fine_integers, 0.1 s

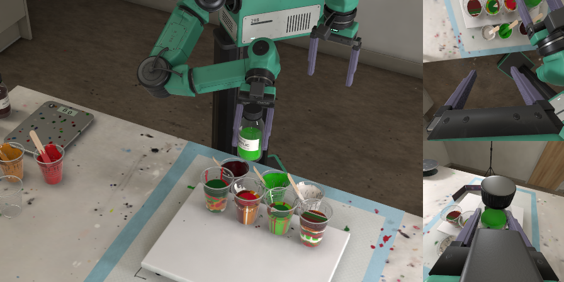R 517 -244 250, 77 -43 -47, -49 -87 0, 56. L 478 -40 366, 0 0 -100, -72 -69 0, 80. Camera 1638 -747 1264, -72 26 -64, 33 94 2
51742,-24416,24970,24093,-6276,14501,5607,47771,-3955,36597,28884,-12343,-75,8000

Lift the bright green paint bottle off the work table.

51795,-18640,24763,25032,-4557,15052,4587,47956,-3848,36221,28801,-12462,28,8000
